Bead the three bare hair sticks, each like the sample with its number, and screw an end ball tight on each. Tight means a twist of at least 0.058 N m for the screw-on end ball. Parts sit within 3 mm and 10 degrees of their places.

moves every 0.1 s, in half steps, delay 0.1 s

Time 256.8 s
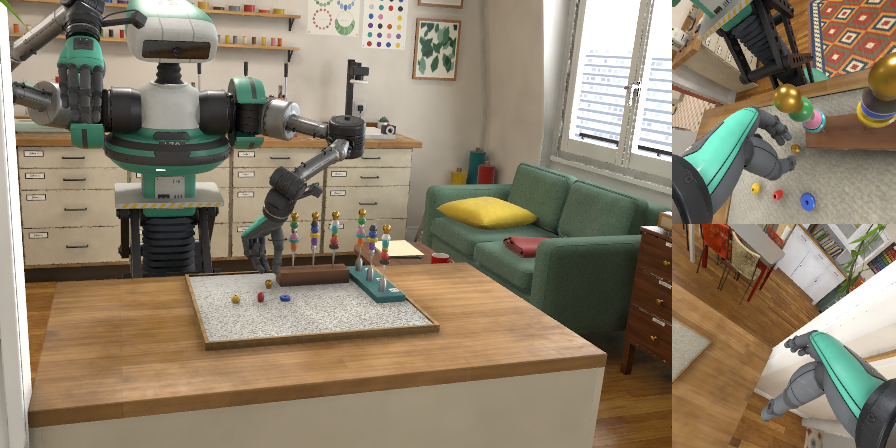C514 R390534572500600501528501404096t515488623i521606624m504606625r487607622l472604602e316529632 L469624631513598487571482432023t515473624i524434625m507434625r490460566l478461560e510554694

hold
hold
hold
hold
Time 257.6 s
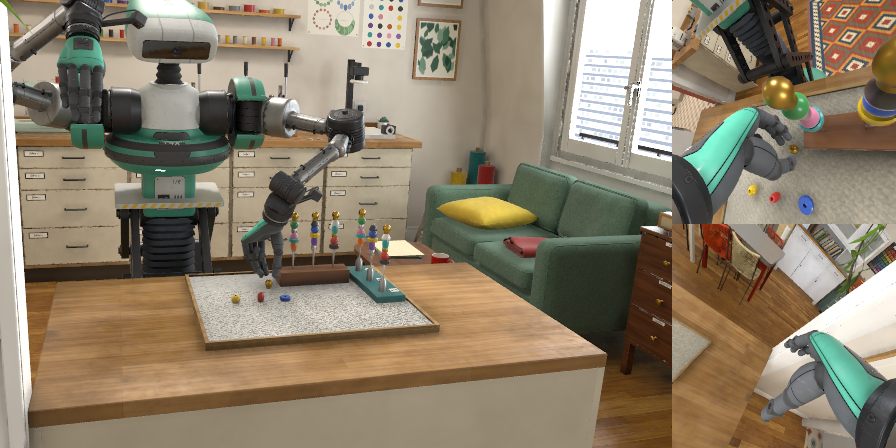C514 R390534572500600501528501404096t515488623i521606624m504606625r487607622l472604602e316529632 L469627631513598487571482431023t515473624i524434625m507434625r490460566l478461560e509551693

L499528502500500500500t500495500i500504500m500505500
L499520502i500504500m500505500
L499510504t500496500i500505500m500505500
Lt500496500i500505500m500505500
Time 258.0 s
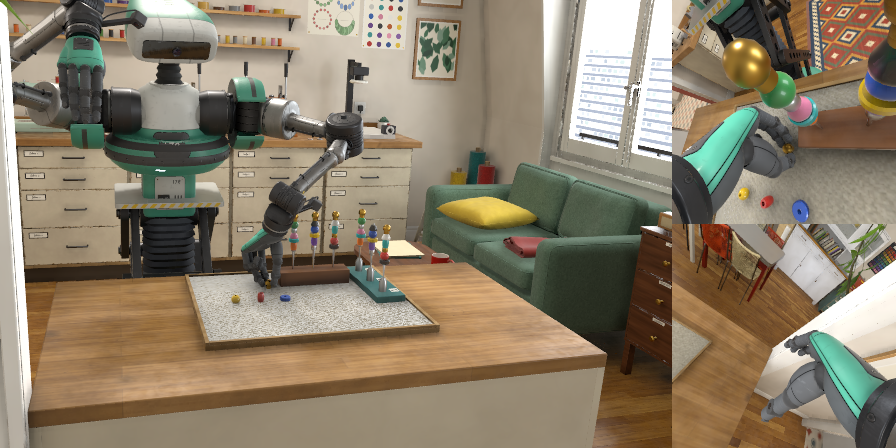C514 R390534572500600501528501404096t515488623i521606624m504606625r487607622l472604602e316529632 L469632631512598488570483431015t515468624i524438625m507439625r490460566l478461560e508553692

Lt500501500i500505500m500506500
L501502502i500505500m499500500
L501502502t500496499i500501500m499502499
Lt501490497i500501499m499503498r500499498l500500499
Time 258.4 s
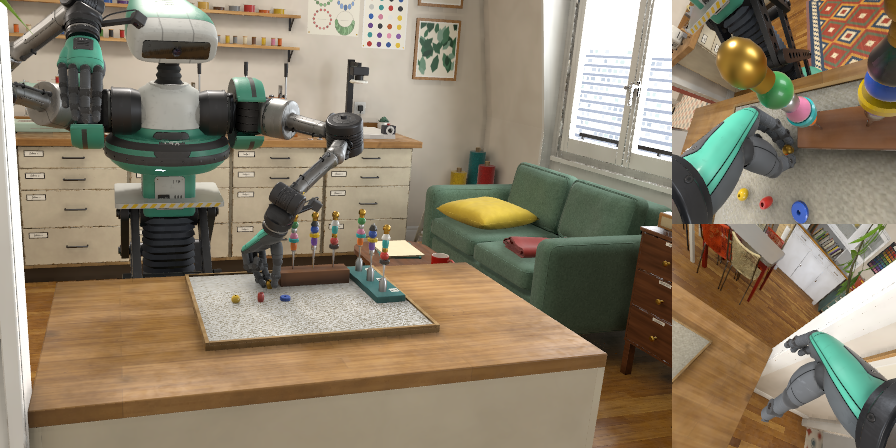C514 R390534572500600501528501404096t515488623i521606624m504606625r487607622l472604602e316529632 L469632631512598488570482431013t515470625i524443626m506442626r490460566l478461560e508553692

Lt501488497m500505498r500500497l501500497
L499494504t501493498m500503498
L499482504t500493498i499503499m500504498r500500497e489492482
L501456504500496500500t500492498i499504499m500505498r500500497l500500498
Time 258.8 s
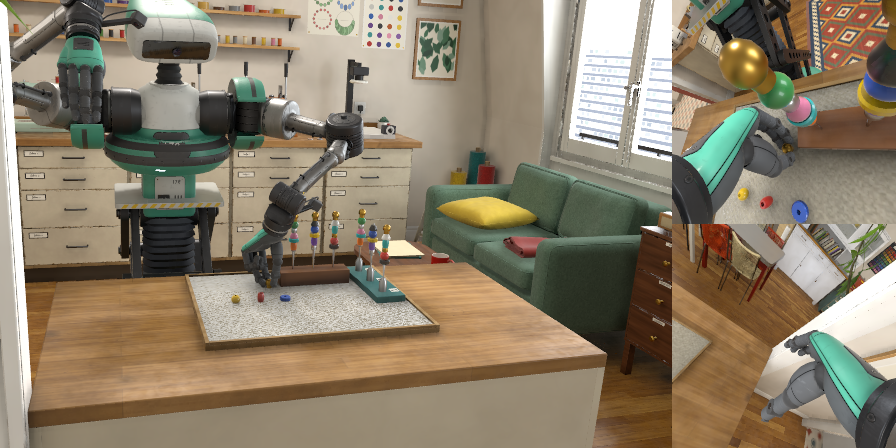C514 R390534572500600501528501404096t515488623i521606624m504606625r487607622l472604602e316529632 L469631631512598488570483431011t516467624i524441625m506442625r490460563l479461557e508553692

L505426503500486500500l500500498
L512404505500470500500r500500497l501499498
L522388506500450500500l501499498e516462529
L527384507500434500500t501490498r500499497l500499498
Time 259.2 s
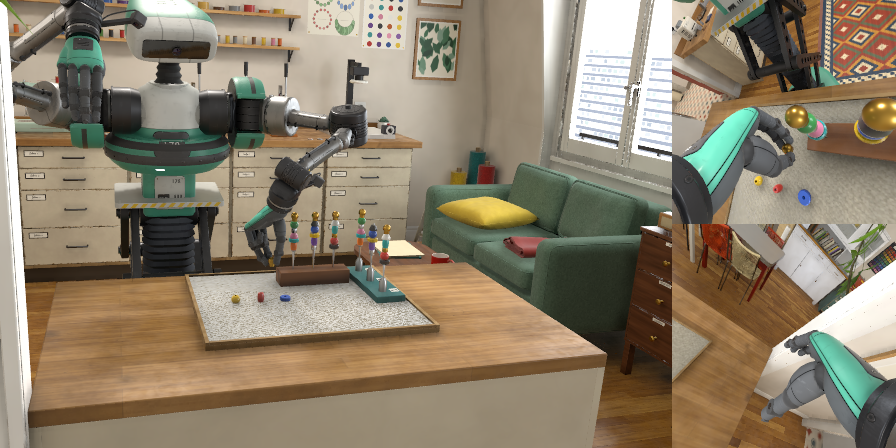C514 R389534572500600501528501404096t515488623i521606624m504606625r487607622l472604602e316528632 L470616631514598489579482442010t515467624i524442625m506442626r490460560l479460555e511548696

L531384508500422500500t501489497i499505498m499506497l500500498
L533396507500418500500r500499498l500500498
L536416509500416500500r500499498l500499498
L536446509500416500500e512486542
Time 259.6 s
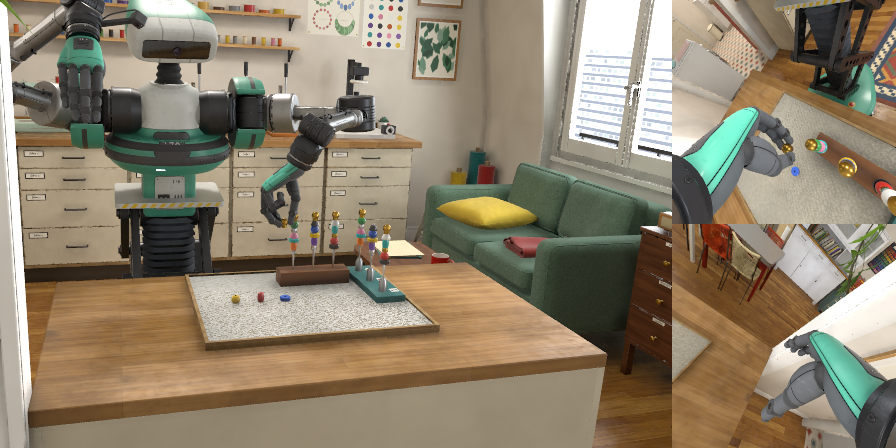C514 R390534572500600501528501404096t515488623i521606624m504606625r487607622l472604602e316529632 L477593633518598497598482491009t515466624i524442625m506442625r490459558l479460552e516541709

L535474507500416500500
L537492506500416500500r500498499
L536500509502416499500
L536500509500416500500
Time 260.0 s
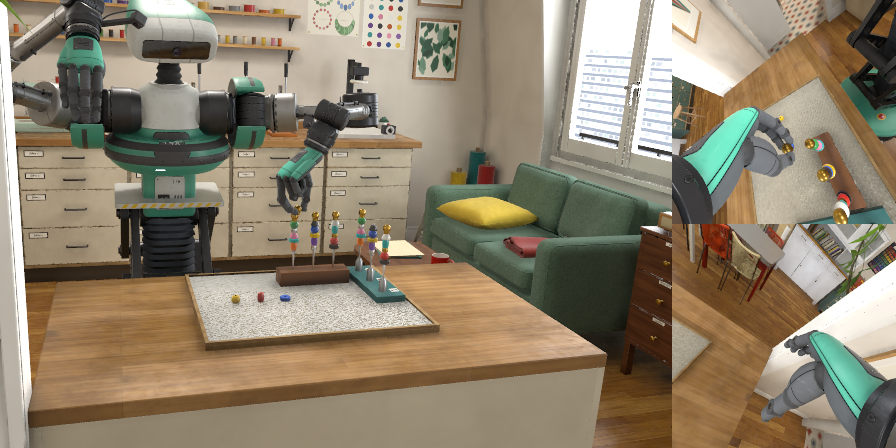C514 R390534572500600501528501404096t515488623i521606624m504606625r487607622l472604602e316529632 L485588634516598508587482547009t516466624i524442625m506442625r490458556l478459551e519540722

L535500507500416500500
L535500507500416500500
L536500509500416500500
L536500509500416500500
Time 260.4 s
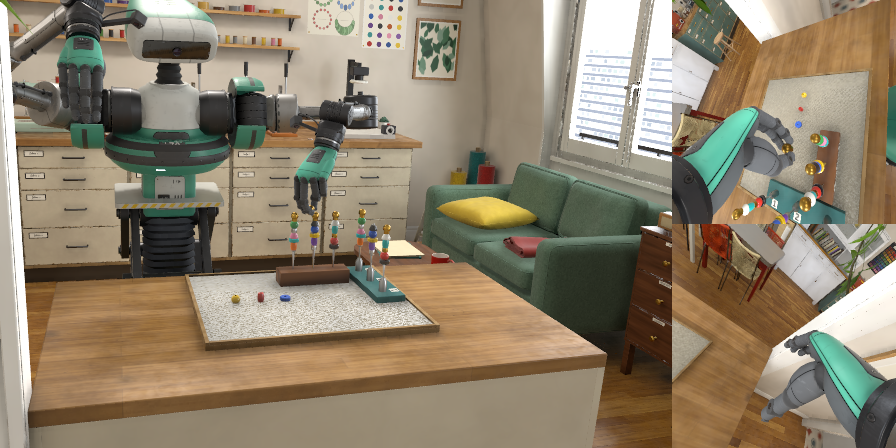C514 R390534572500600501528501404096t515488623i521606624m504606625r487607622l472604602e316529632 L492588635509598516546482587009t516466624i524442625m506442625r490457556l478459551e520543732

L536502509499416498500
L536502509499416498500
L536500509500416500500
L536500509500416500500e502490477
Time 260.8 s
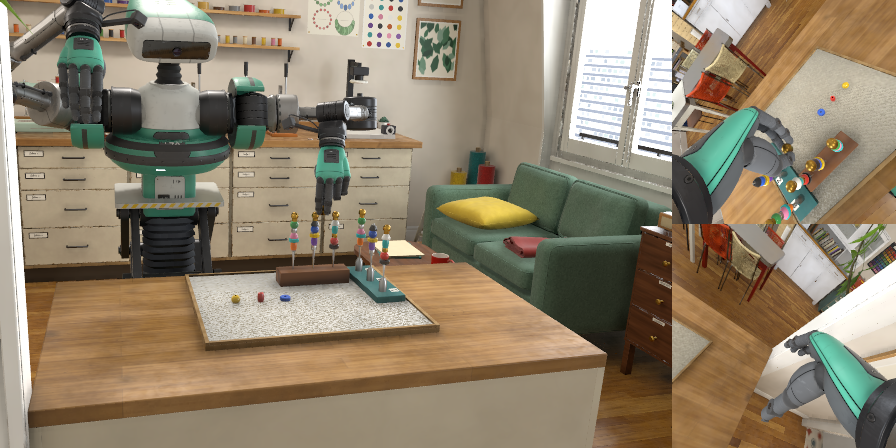C514 R390534572500600501528501404096t515488623i521606624m504606625r487607622l472604602e316529632 L499588637499599517489483598009t516466624i524442625m506442625r490457556l478459551e519544737

L538500508500416500500e500486471
Re515498496 L536500509499418498500e503484464
Re520512490 L536502511499416498500e498488457
L536502511501416498500e501486450
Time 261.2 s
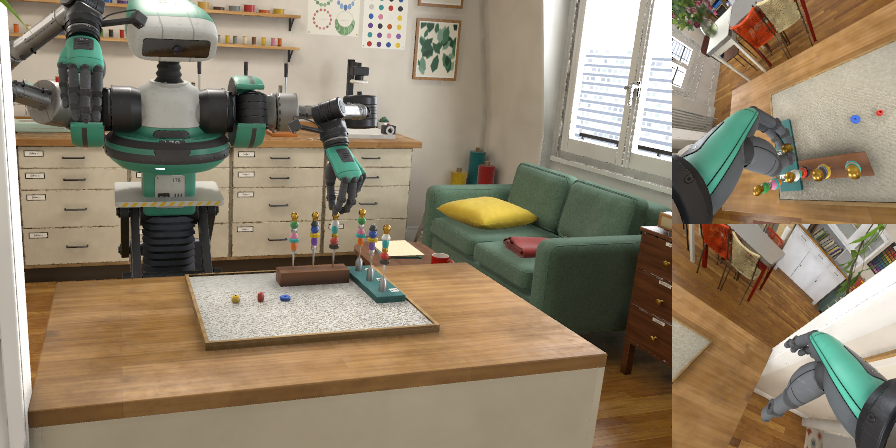C514 R390534572500600501528501404096t515488623i521606624m504606625r487607622l472604602e316528632 L506588638489599513437483576009t516466624i524442625m506442625r490457556l478459551e519543737

L538500508502416499500e500482446
L536500509500416500500
L534502511500416500500
L534500511502416499500
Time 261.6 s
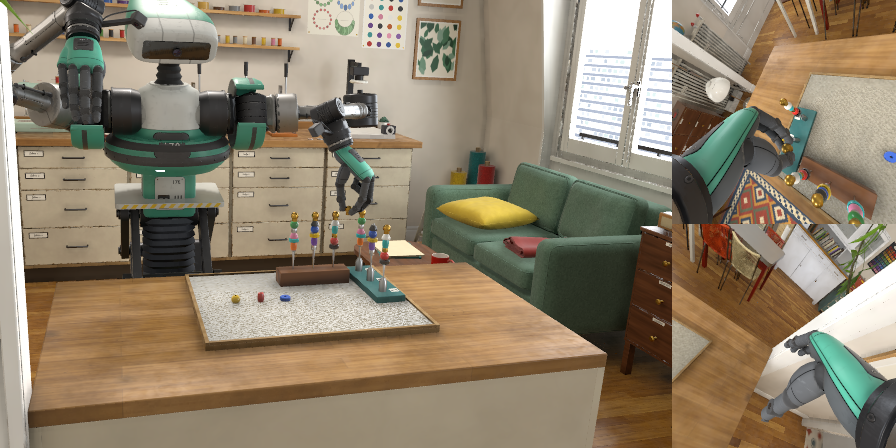C514 R390534572500600501528501404096t515488623i521606624m504606625r487607622l472604602e317529632 L514588639484599504406484528009t516466624i524442625m506442625r490457556l478459551e520541732

L536502511502416499500
L536500511500416500500
L534502511500416500500e490484442
L532500512500420500500t499489497
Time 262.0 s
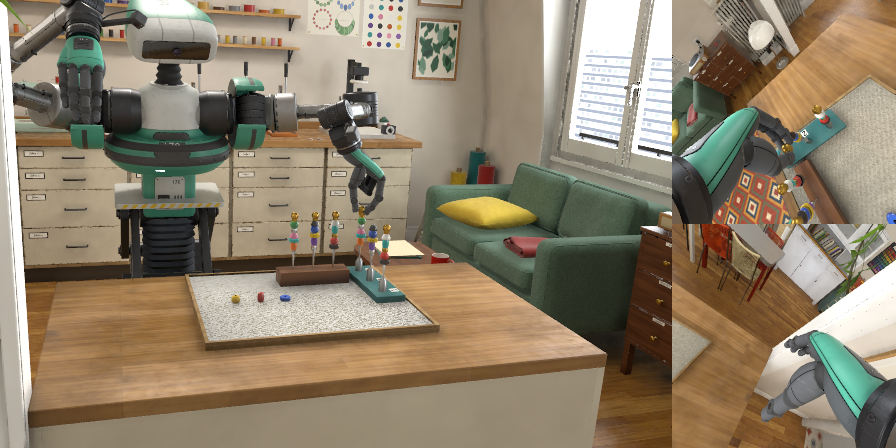C514 R390534572500600501528501404096t515488623i521606624m504606625r487607622l472604602e317529632 L521588640484598494406483471009t516466624i524442625m506442625r490457556l478459551e519540724

L530500510502424499500
L525506510502438499500
L516514506500458500500
L508516506500476500500
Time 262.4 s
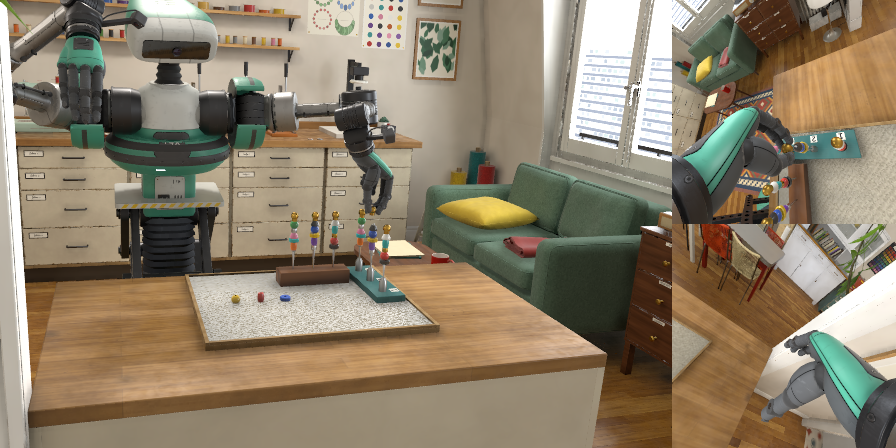C514 R390534572500600501528501404096t515488623i521606624m504606625r487607622l472604602e316529632 L527588641488599488430483431009t515466624i524442625m506442625r490457556l478459551e518538718

L504512505t500493498i499503499m501505498
hold
hold
Lt501492498
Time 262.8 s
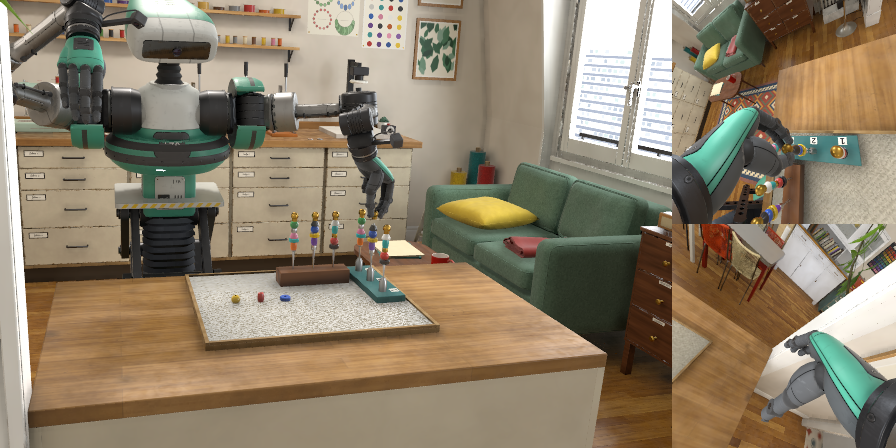C514 R390534572500600501528501404096t515488623i521606624m504606625r487607622l472604602e316529632 L528590641489599487435483426010t515467624i524442625m507442625r490457556l478459551e518539717

hold
hold
L497506505498500501500
L498510507
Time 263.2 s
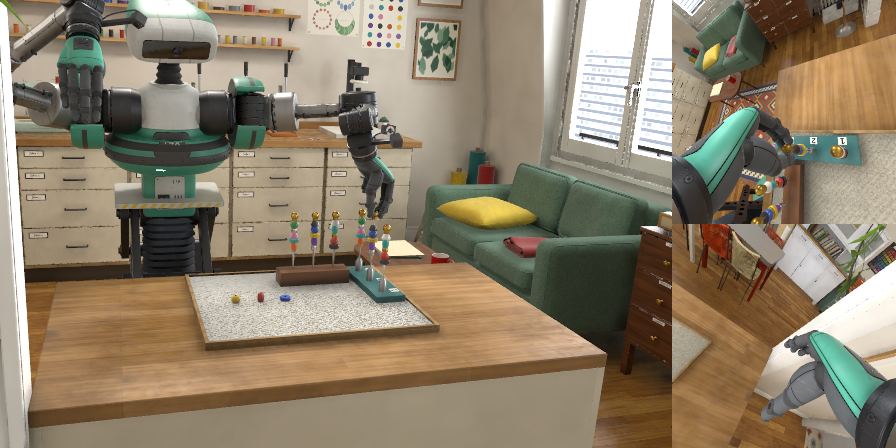C514 R390534572500600501528501404096t515488623i521606624m504606625r487607622l472604602e316529632 L528590641489599487435483426010t515467625i524442625m507442625r490457556l478459551e518539717

L500514506
L499512504
L499512502
L499510502
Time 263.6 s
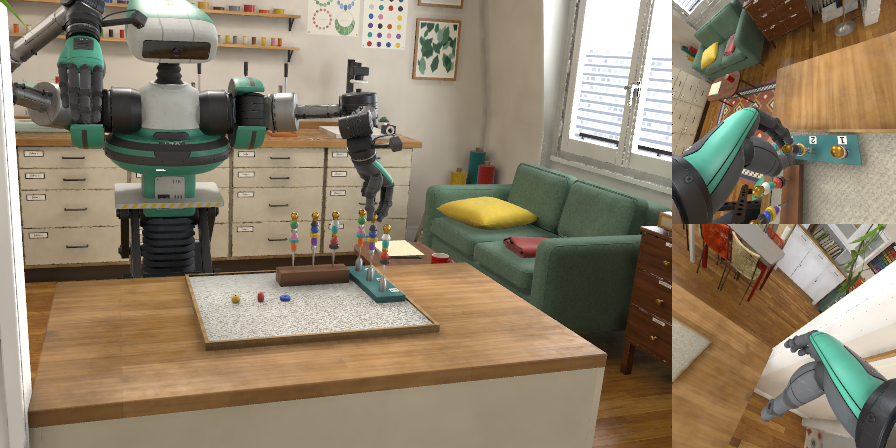C514 R390534572500600501528501404096t515488623i521606624m504606625r487607622l472604602e316529632 L528593642489598486435482426010t515467625i524442625m507442625r490457556l478459551e518540717

hold
hold
L499504504500514500500t501490497i499504499
L499506502500532500500
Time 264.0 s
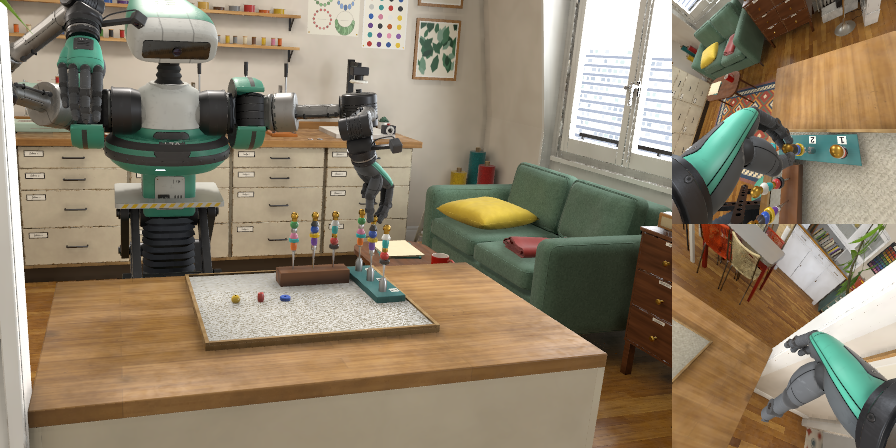C514 R390534572500600501528501404096t515488623i521606624m504606625r487607622l472604602e317529632 L528593642489598486435482426010t515467624i524442625m507442625r490457556l478459551e518540717

L501504502500556500500t501489497m499506498e502498501
L501504502500572500500i499505498m499506497
L501504502500582500500
L500504500500584500500
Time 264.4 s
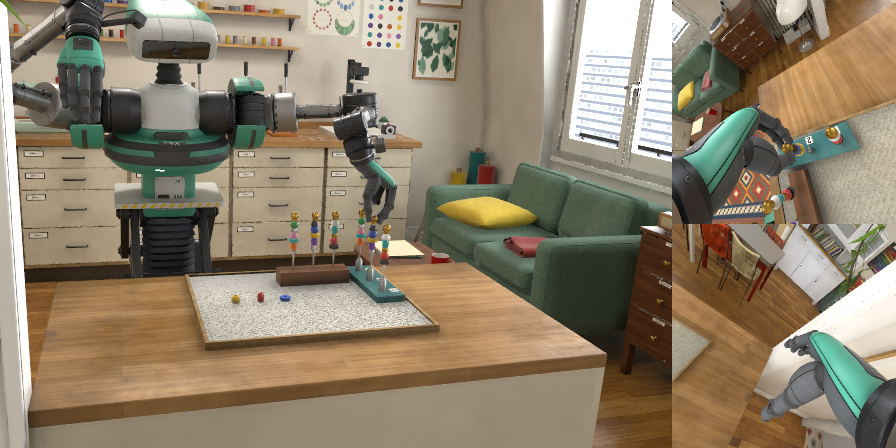C514 R389534572500600501528501404096t515488623i521606624m504606625r487607622l472604602e316529632 L528594641485598492411483457009t516467624i524442625m506442625r490457556l478459551e519540722

L500504500500584500500
L498504501499584498500
L498504501499584498500
L498504501500586500500
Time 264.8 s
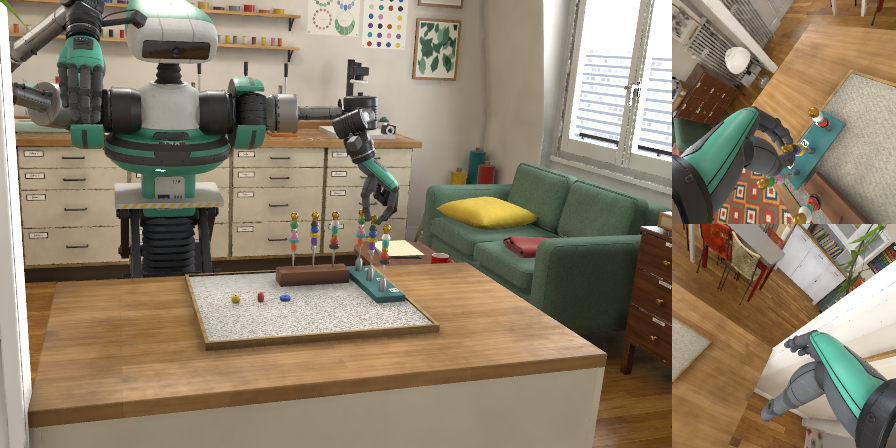C514 R389534572500600501528501404096t515488623i521606624m504606625r487607622l472604602e317529632 L528594641483599502402483513009t516467624i524442625m506442625r490457556l478459551e520543732

L498504501500586500500
L498504501498584501500
L498504501498584501500
L496504501498584501500
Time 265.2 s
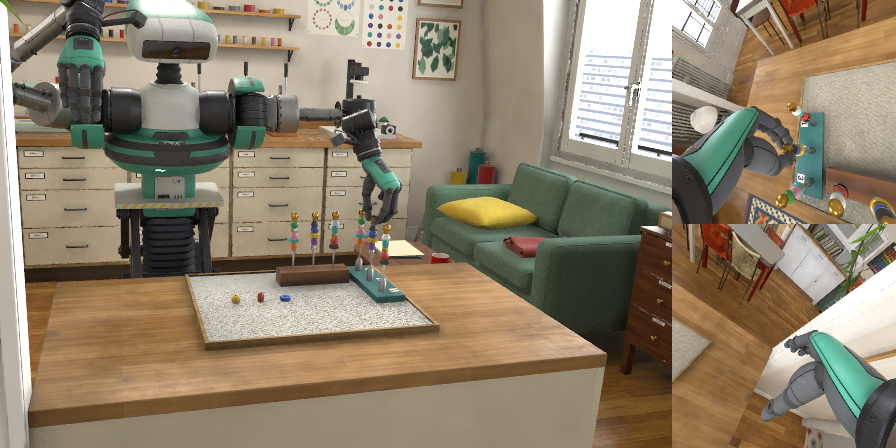C514 R390534572500600501528501404096t515488623i521606624m504606625r487607622l472604602e317529632 L528594641487599511425483564009t516467624i524442625m506442625r490457556l478459551e519546740

L496504501498584501500
L496504501498584501500
L496502501500586500500t500489496i499504499m500505498
L496502501499586498500
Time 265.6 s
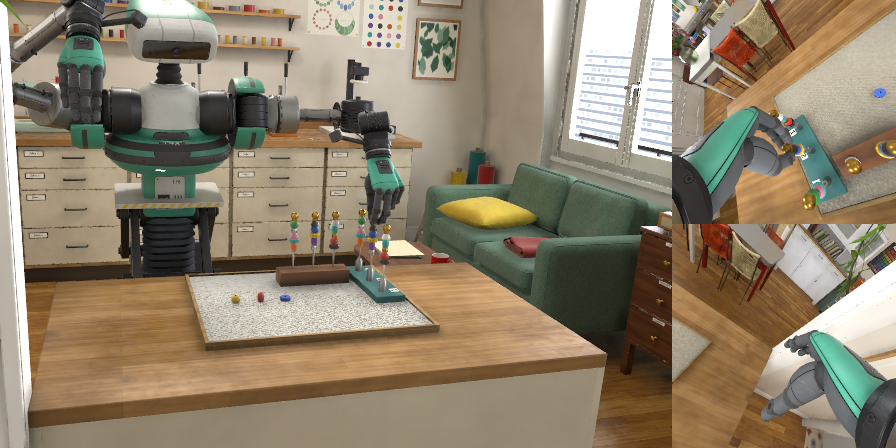C514 R390534572500600501528501404096t515488623i521606624m504606625r487607622l472604602e317529632 L528594641495599517473483595009t516467624i524442625m506442625r490457556l478459551e519547744

L494504502498584501500
L494504502498584501500e508486452
L497502503498584501500
L497502503500584500500
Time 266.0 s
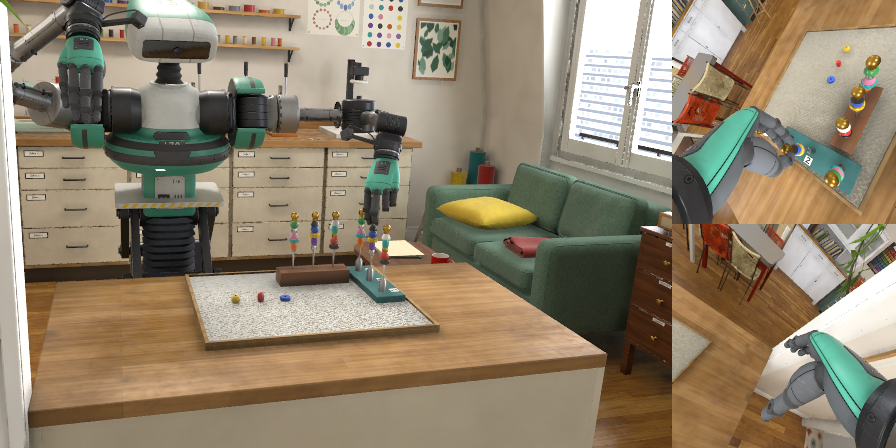C514 R390534572500600501528501404096t515488623i521606624m504606625r487607622l472604602e316529632 L528594641506599516531483594010t515467624i523442625m506443625r490457556l478459551e519546742

Re517504495 L495504504500582500500e505484428
L495502504500584500500
L497502503500584500500
L497504503500584500500
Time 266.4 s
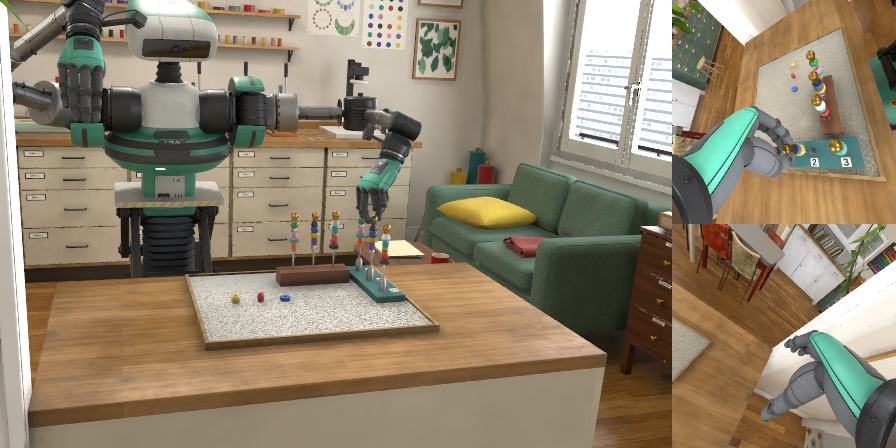C514 R390534572500600501528501404096t515488623i521606624m504606625r487607622l472604602e316529632 L528594641514599510577483561010t515467624i523442625m506443625r490457556l478459551e520544734

L497502505502584499500e495486414
L495502505502584499500
L497502505502584499500
L497502505502584499500
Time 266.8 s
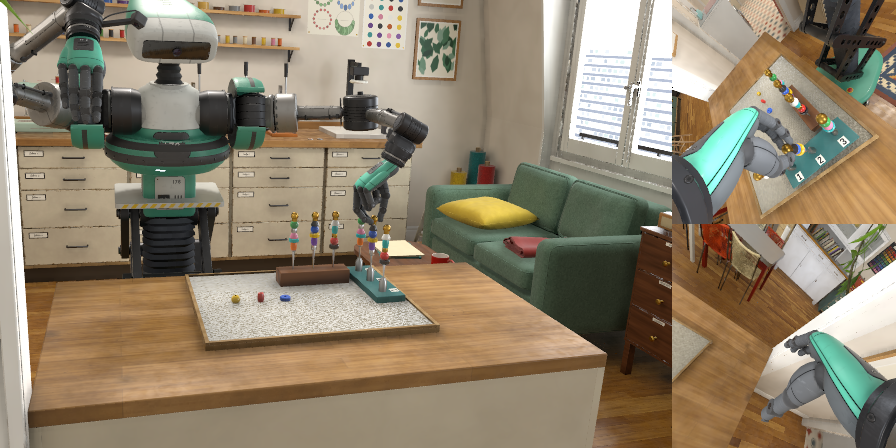C514 R390534572500600501528501404096t515488623i521606624m504606625r487607622l472604602e316529632 L527594641518598500598483509010t516467624i523442625m506443625r490457556l478459551e519542723

L497502505502584499500
L498504507502582499500e482488428
L498502507502582499500t498488497
L497502505502584499500
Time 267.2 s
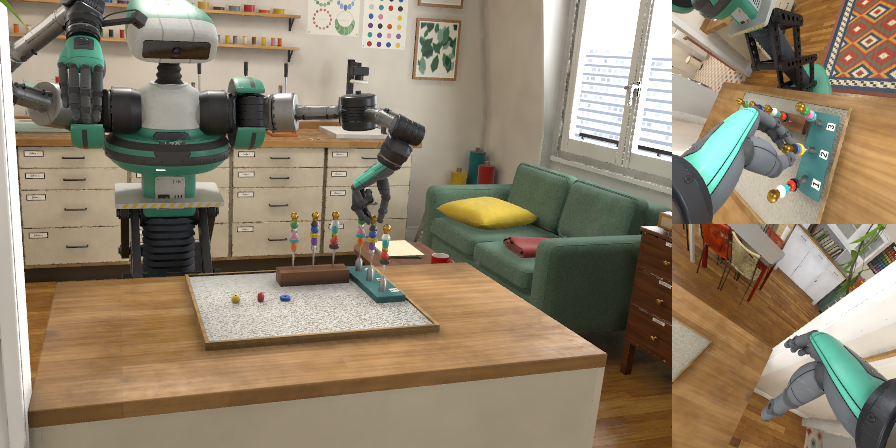C514 R390534572500600501528501404096t515488623i521606624m504606625r487607622l472604602e317529632 L528594641515598490587482454010t516467624i523442625m506443625r490457556l478459551e518541714

L499504504502584499500
L499502504502582499500
L497502505501566498500
L497504505501548498500
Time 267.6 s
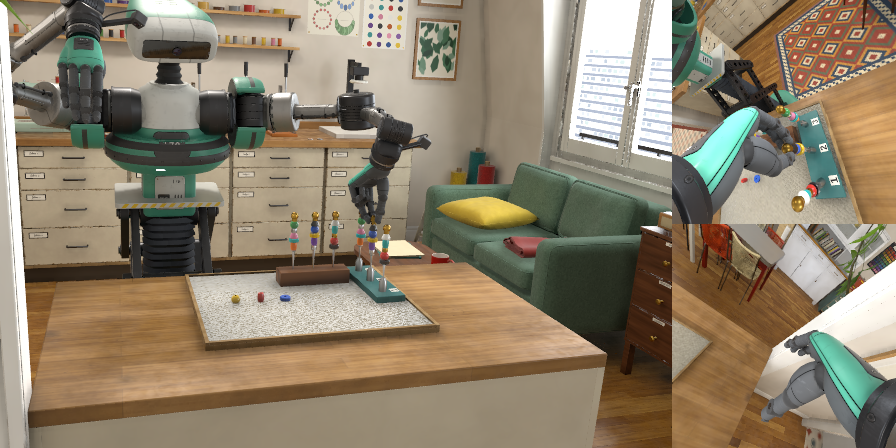C514 R390534572500600501528501404096t515488623i521606624m504606625r487607622l472604602e316529632 L528594641508598484549482414010t515467624i523442625m506442625r490457556l478459551e516540710

L497502505500526500500e490496472
hold
hold
hold
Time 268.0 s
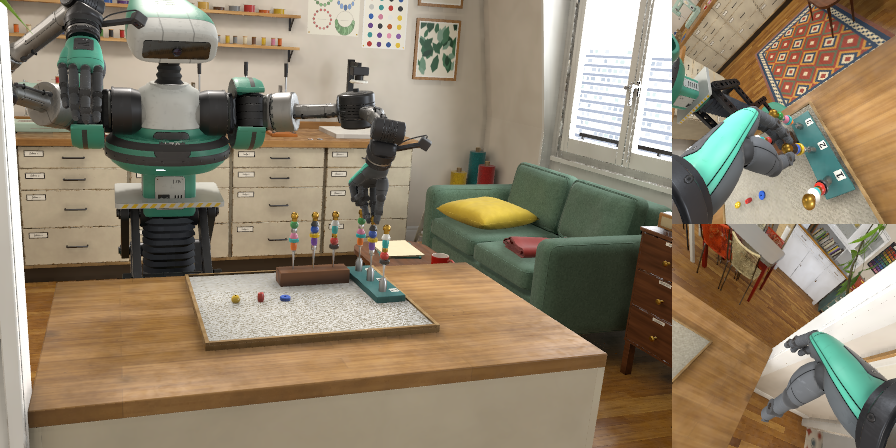C514 R390534572500600501528501404096t515488623i521606624m504606625r487607622l472604602e316529632 L528594641505598483534482408010t515467624i523442625m506442625r490457556l478459551e516539710

L497500503501496498500t499494498i500502499m500502499
L499500502501494498500t500501500i500501500m500501500
L499500502497492497500i500499500m500499500
L497500505491488496500t500502500i500498500m500499500
L497500505488476495500t500502500i500498500m500498500
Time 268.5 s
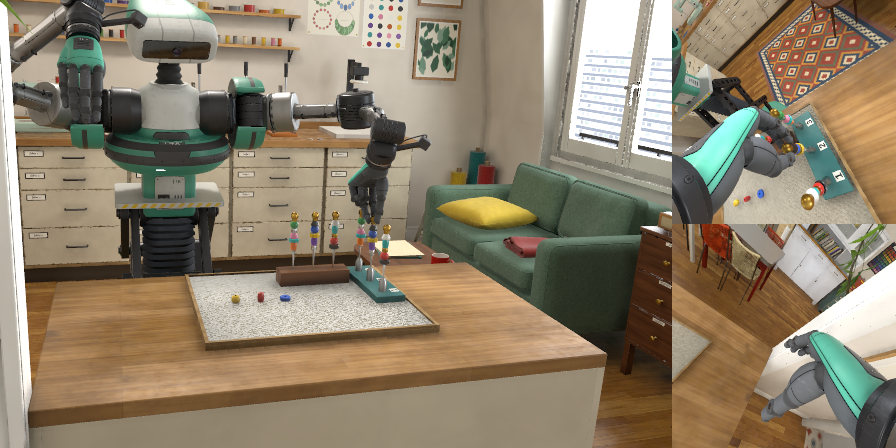C514 R390534572500600501528501404096t515488623i521606624m504606625r487607622l472604602e316529632 L528594641507598483537481409012t516468624i524441625m506441625r490457556l478459551e516539710

L497500505488458493500t500503500i499497500m500497500
L495502504490432492500t500504500i499495500m500493500r500502504l500500502
L495502504492408492500i500495500r500501504l500501503e501500504
L493500504492396492500m500496500r500502507l501502506
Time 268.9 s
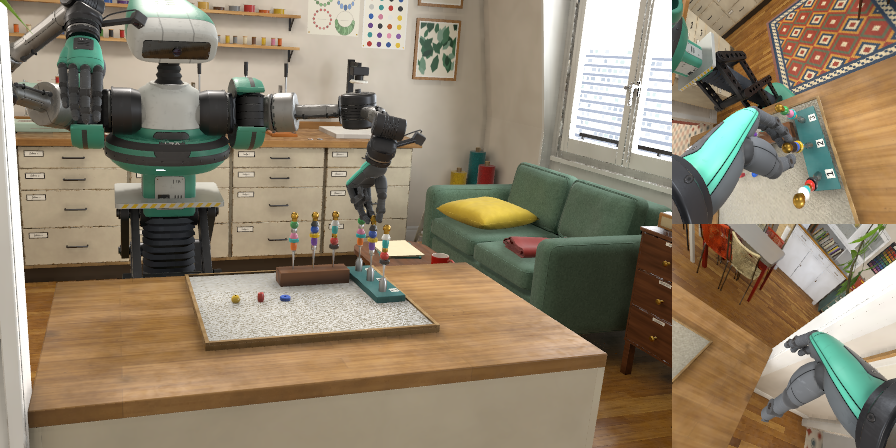C514 R390534572500600501528501404096t515488623i521606624m504606625r487607622l472604602e316529632 L528594641517596478560472425019t515471624i523437625m506437625r490457556l478459551e518540715

L494500502493394489500m500499500
L496502501496394493500r499500504l500500503
L498500499498394499500r500500502l500500502
Re519502493 L498500499498394501500r500500502l500500502e501498502
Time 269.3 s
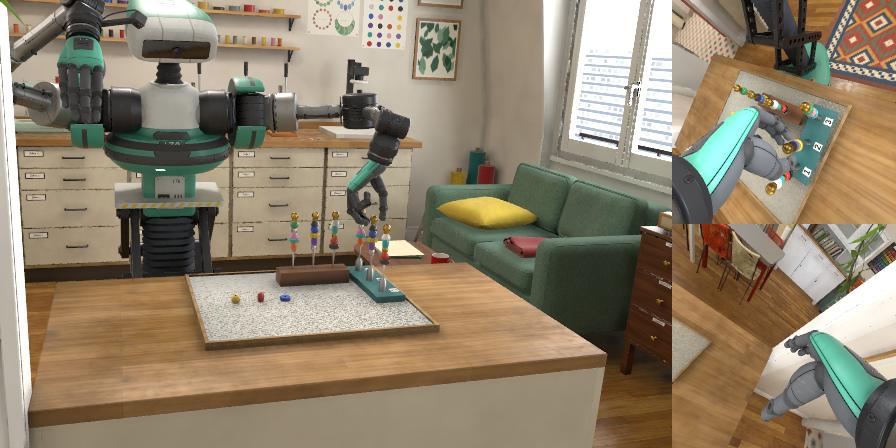C514 R390534572500600501528501404096t515488623i521606624m504606625r487607622l472604602e316529632 L527594641534594494592465484024t515473624i524433625m506433625r490459563l479460557e519541721

L499502498500394500500
L502500499500394500500
L502502499498392501500r500501501
L502500499498392501500
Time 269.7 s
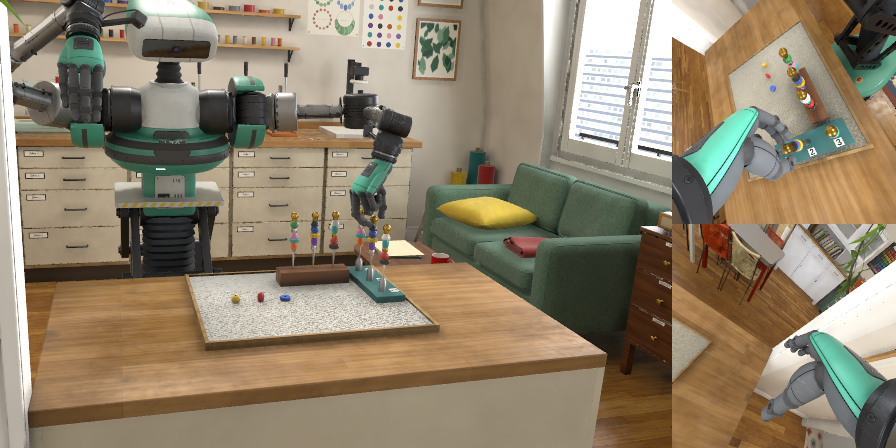C514 R390534572500600501528501404096t515488623i521606624m504606625r487607622l472604602e316529632 L528594641529594518579465551024t515473624i524433625m506433625r490459565l479461559e520541727

L502500501498394501500
L502500501498394501500
L502500501500394500500
L503502503500394500500
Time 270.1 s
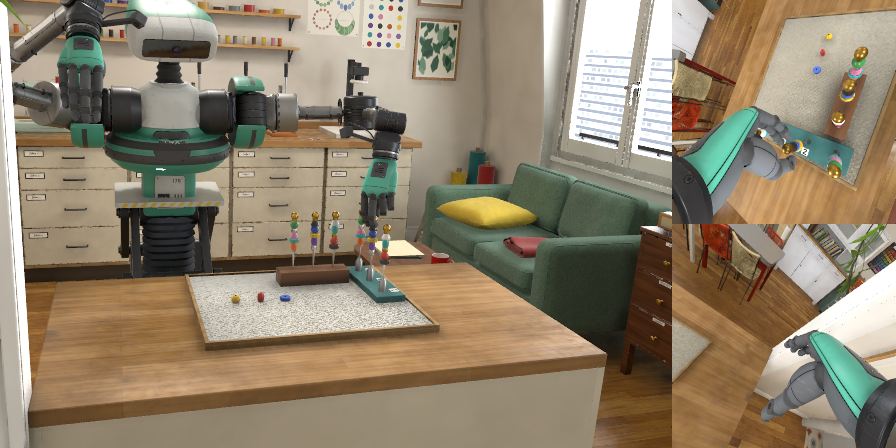C514 R390534572500600501528501404096t515488623i521606624m504606625r487607622l472604602e316529632 L528594641509594533523466591024t515473624i524433625m506433625r490460566l479460559e520543733

Re517502495 L503502503500394500500e500490485
L504502505498394501500
L504498505498394501500
L502502508501392502500
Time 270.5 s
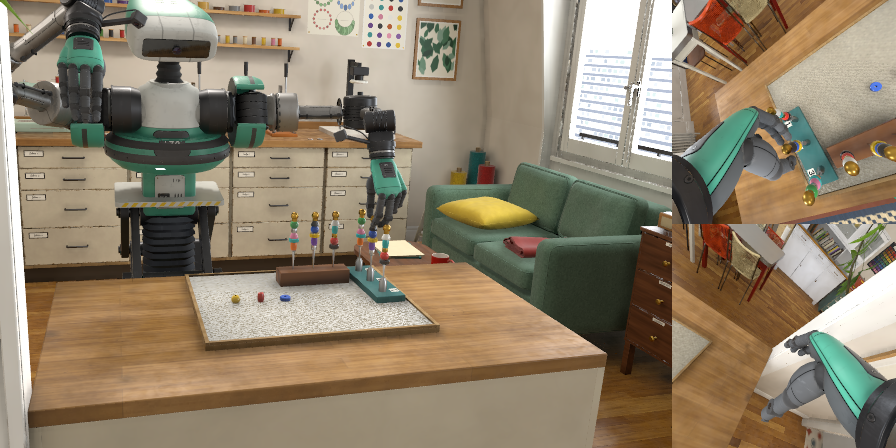C514 R390534572500600501528501404096t515488623i521606624m504606625r487607622l472604602e316529632 L528593641485594529456467583024t515473624i524433625m506433625r490460566l479460559e520543736

L502502508500392500500
Re517502495 L502500506500394500500e499484452
L500502508500394500500
L500500508501394502500
